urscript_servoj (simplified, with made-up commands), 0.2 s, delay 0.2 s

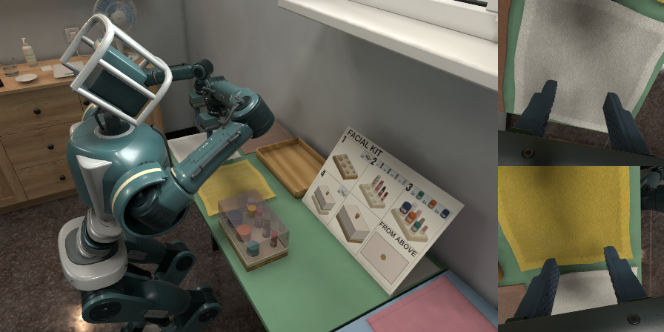R joints 123 3 -102 95 -57 79 -5, 354 71 173, 0 0 -100, -100 -1 0, 48. L joints 94 63 -76 114 99 -106 -39, 399 284 150, 0 1 -100, -100 1 0, 50. Torso joints 247. Base. Camera -62 -868 823, 40 70 -59, 87 -49 1
right: servoj([2.1450, 0.0492, -1.7769, 1.6523, -0.9977, 1.3762, -0.0944])
right: rq_move(144)
left: servoj([1.6396, 1.1054, -1.3330, 1.9881, 1.7206, -1.8426, -0.6747])
left: rq_move(140)
set_torso([0.247])
set_base([0.000, 0.000, 0.0000])

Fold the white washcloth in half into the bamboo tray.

set_base([0.013, 0.060, -0.0194])
